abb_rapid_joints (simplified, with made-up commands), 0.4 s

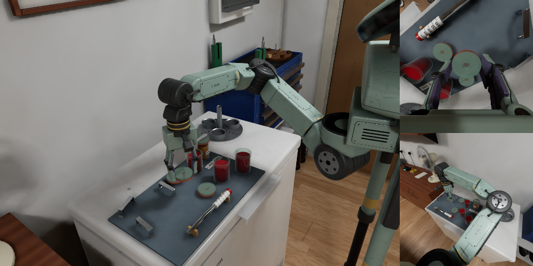R joints 34 114 -76 104 -63 96 -62, 640 183 118, 1 1 -100, 69 73 1, 56. Torso joints 583. Base. Camera 256 806 659, 40 -77 -50, -90 -43 -6
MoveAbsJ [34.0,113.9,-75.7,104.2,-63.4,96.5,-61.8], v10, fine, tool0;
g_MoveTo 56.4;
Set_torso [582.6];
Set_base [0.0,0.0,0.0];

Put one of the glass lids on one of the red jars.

MoveAbsJ [50.7,110.6,-66.2,116.8,-60.4,100.1,-51.7], v300, fine, tool0;
g_MoveTo 52.1;
Set_base [0.0,0.1,0.0];
